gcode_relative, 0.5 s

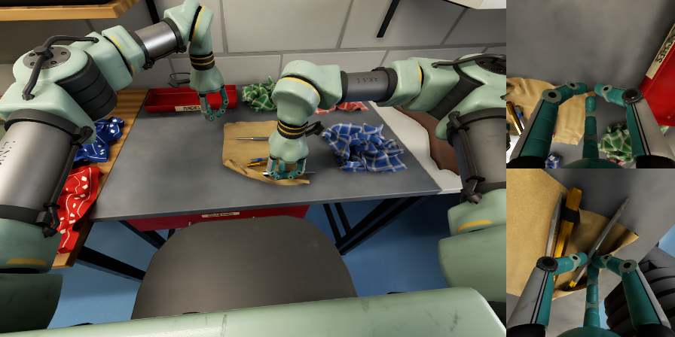R 403 -111 797, 0 0 -100, -100 7 0, 6, tips 0 -15 145, 6 7 143, -6 8 143. L 626 80 839, 0 0 -100, 75 66 0, 15, tips 0 16 146, 14 -7 147, -13 -8 147. Base. Head -5 51. Camera 102 -7 1207, 62 -5 -78, -8 -100 0

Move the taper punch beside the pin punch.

T1 G91 G1 X1.3 Y-21.0 Z6.1 A0.0 B0.0 C0.0 S0.0
T2 G91 G1 X0.0 Y0.0 Z0.0 A0.0 B0.0 C0.0 S14.9
